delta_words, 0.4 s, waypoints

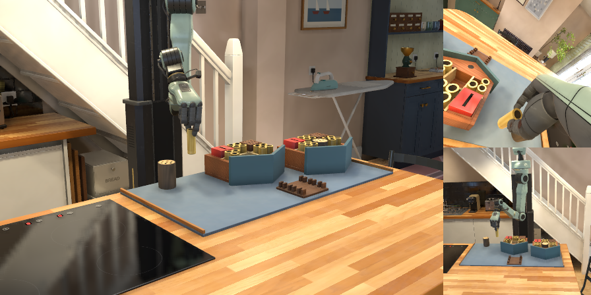R -102 381 1724, 0 100 -1, 44 0 -90, 12, tips 20 34 149, 21 76 150, 9 53 81, -13 50 72. Base. Camera 1494, 0 25 97, 100 0 0

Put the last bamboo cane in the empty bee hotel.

R right 150 up 24 near 2 cw 28 close 12t501507498i501494498m500500500r500499501 B500500500
